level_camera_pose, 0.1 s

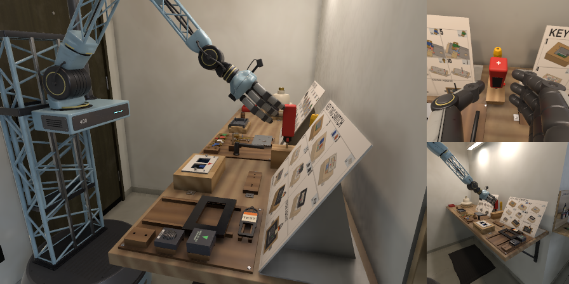R 206 180 933, 76 61 -19, -24 -1 -97, 53, tips 0 -39 176, 30 37 178, 0 37 178, -30 37 178. Base. Camera 384, 0 30 95, 100 1 0
R551545483576561481476499403053t500500500i500500500m500500500r500500500 B500500500

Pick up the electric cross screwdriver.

R552546483576562480476499403053t500501500i500501500m500501500r500501500
